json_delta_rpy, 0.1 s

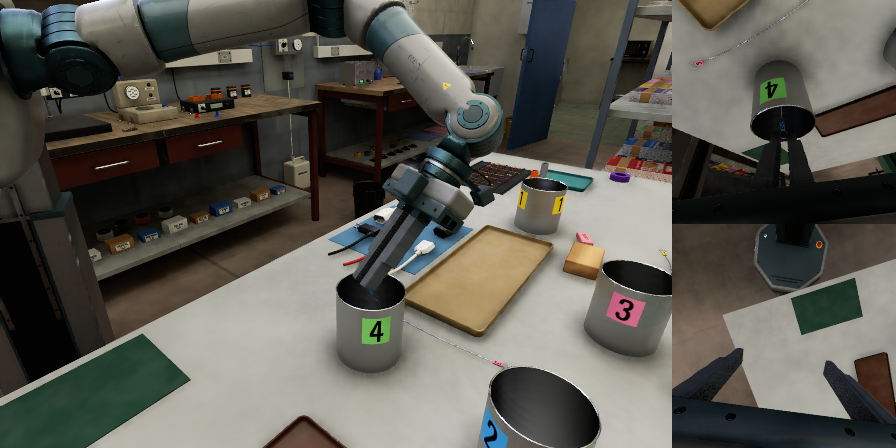R 521 27 1153, 0 0 -100, 0 100 0, 128. L 460 580 954, 4 -64 -77, 100 6 0, 11. Base. Camera 893 351 1269, -83 35 -43, 39 92 -1

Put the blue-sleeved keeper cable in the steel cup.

{"left": {"position": {"x": -0.1, "y": -0.2, "z": -1.9}, "rotation": {"roll": 0.7, "pitch": 0.2, "yaw": 1.0}, "grip": 0.08}}
